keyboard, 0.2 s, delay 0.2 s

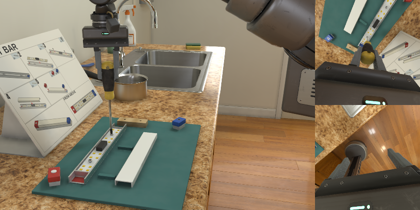R 334 114 1262, 0 100 0, 56 0 83, 110. L -129 230 840, 1 100 -2, -99 0 -13, 31. Camera 427, 0 35 94, 100 0 0

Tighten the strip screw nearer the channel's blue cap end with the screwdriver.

L> e23 x31
